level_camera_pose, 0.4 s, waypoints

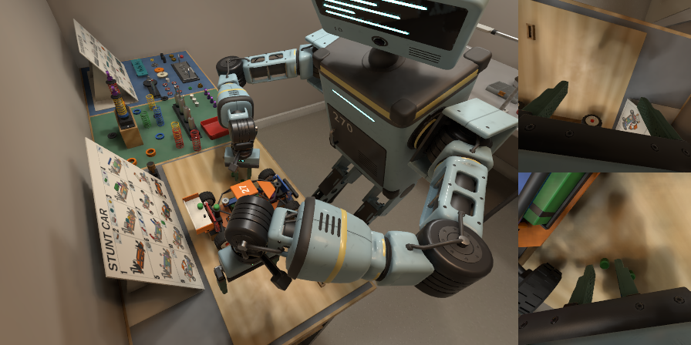R -30 703 629, 1 100 0, -100 1 4, 32. L 0 585 237, 0 100 0, -88 0 -48, 110. Base. Camera 742, 3 73 68, 100 -4 0
R493676407501600500400501504032 L500646309500600500412500452110 B500500500

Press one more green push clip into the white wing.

R493679407501600500400501503000
